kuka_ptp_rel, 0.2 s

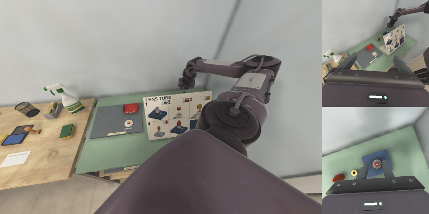R joints 86 97 -106 85 -51 -16 -48, 382 -687 139, 23 -36 -90, -83 -55 1, 40. L joints 107 58 -67 99 -70 43 -109, 487 108 564, 12 -81 -57, -99 -9 -8, 110. Torso joints 841. Base. Head -50 51. Camera 103 -61 707, 41 -49 -77, -77 -64 0

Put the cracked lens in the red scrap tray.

R: PTP_REL {A1 -0.52, A2 0.66, A3 -0.61, A4 0.30, A5 1.96, A6 -0.26, A7 0.09}
